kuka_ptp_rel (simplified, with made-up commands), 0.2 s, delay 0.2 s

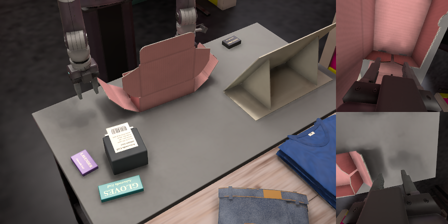R joints 13 37 37 87 0 19 -15, 429 -276 113, 0 0 -100, 3 -100 0, 50. L joints -10 45 31 92 -1 12 -78, 422 125 84, 0 0 -100, -100 -3 0, 62. Torso joints 803. Base. Camera 1474 -463 1029, -64 31 -71, 45 90 -1

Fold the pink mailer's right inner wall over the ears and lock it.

R: PTP_REL {A1 -0.01, A2 0.05, A3 -0.02, A4 -0.09, A5 -0.01, A6 0.08, A7 0.02}
L: PTP_REL {A1 0.01, A2 0.05, A3 -0.04, A4 -0.07, A5 -0.06, A6 0.07, A7 0.06}
L: GRIP(62.7)
